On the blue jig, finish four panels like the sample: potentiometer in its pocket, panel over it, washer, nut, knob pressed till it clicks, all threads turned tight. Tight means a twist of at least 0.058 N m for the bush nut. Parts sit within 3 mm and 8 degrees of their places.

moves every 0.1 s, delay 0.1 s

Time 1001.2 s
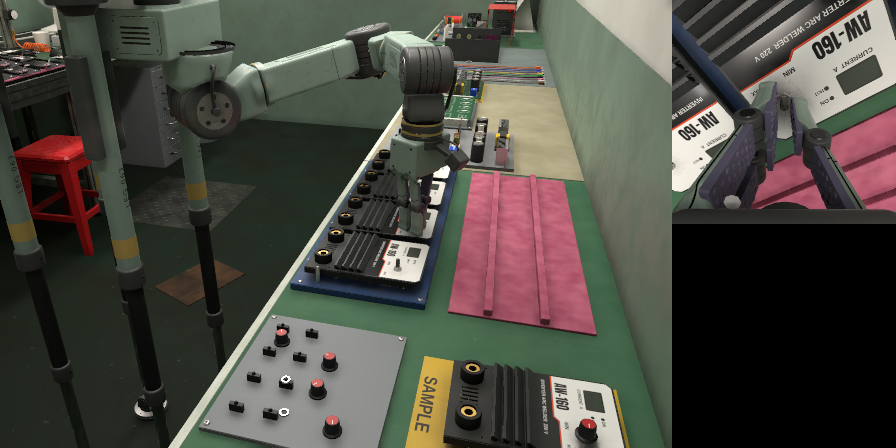C526 R533602454500600500588500548010e519549543

R497502500500561500500
R497501500501561500500
R498501501501561500500
R498501502500562500500e499499501
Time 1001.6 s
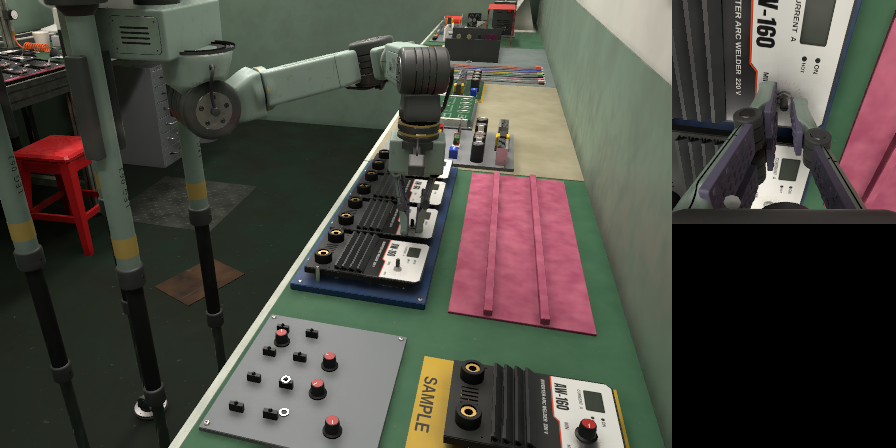C526 R532602454500600500593500463010e521554542

R498502502500561500500
R499502502500561500500
R500501503500562500500e499503503
R500501503500561500500e497494505
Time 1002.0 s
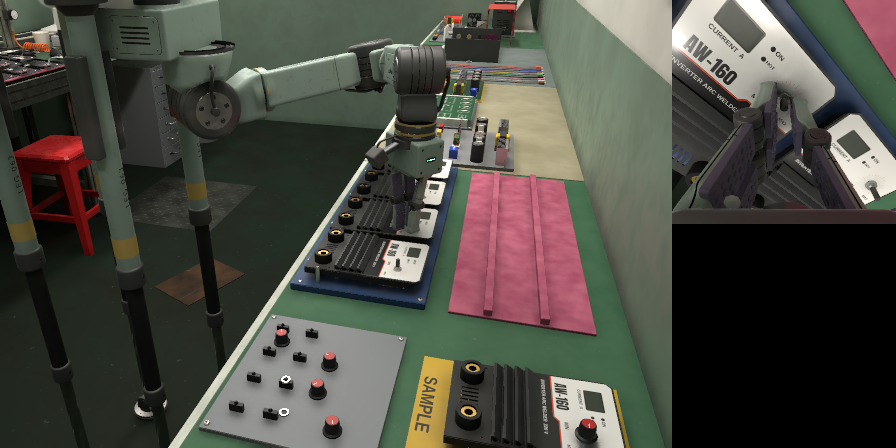C526 R531602455500600500521500402010e520555543

R501501503500560500500
R501501502500561500500
R502502502500561500500e498496503
R502501502500561500500e497491504
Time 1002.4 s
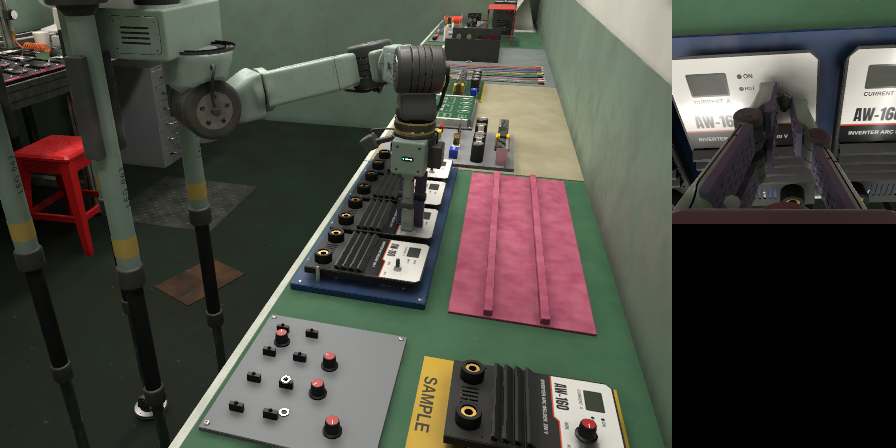C526 R531602456500600500447500415010e519554545

R503501502500560500500
R503501501500552500500
R502501501500529500500
hold
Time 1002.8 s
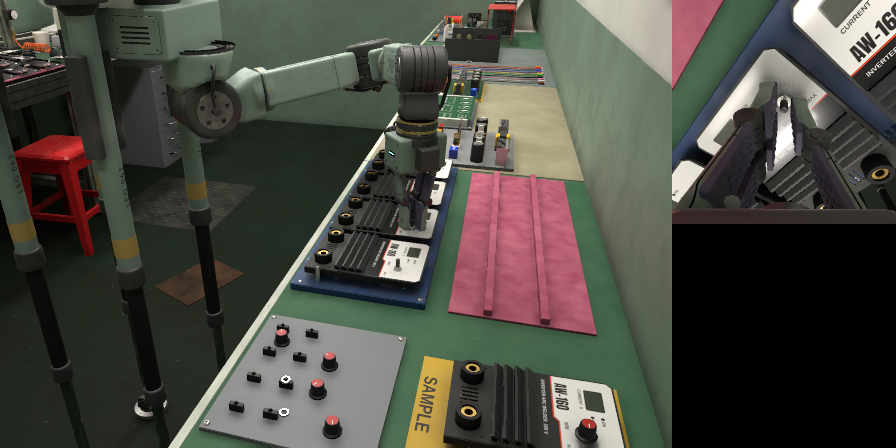C526 R532602457500600500405500468010e519555545

hold
R500502500500499500507
hold
hold
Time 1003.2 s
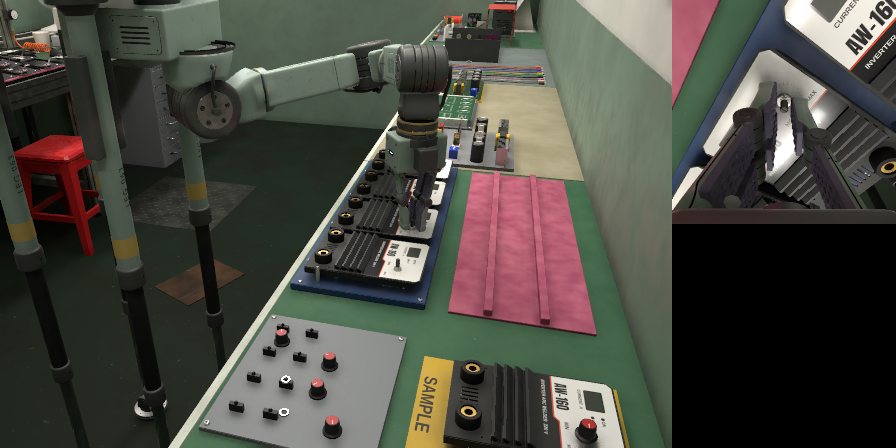C526 R532602457500600500405500469015e519556545

hold
R501501500500498499500
R500500499500480499500
R498500499500457500500
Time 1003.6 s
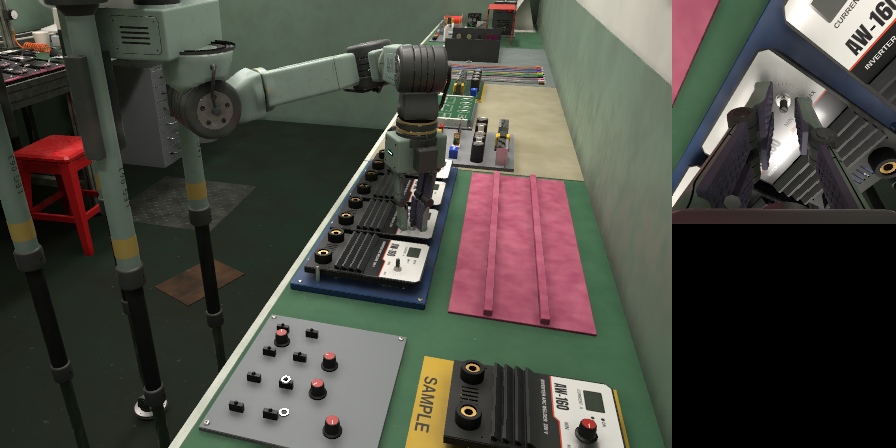C526 R532602457500600500409500459017e519555545

R497500498500444500500
R498499497500440500500
R499500497500440500500
R500500497500440500500
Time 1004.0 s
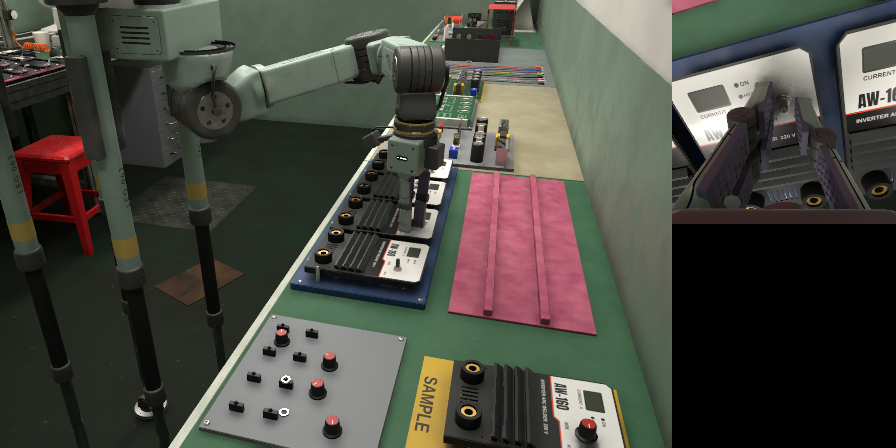C526 R531601456500600500469500405017e518549545

R500500497500439500500
R501500497499439500500
R502500497499439500500
R502500498500439500500
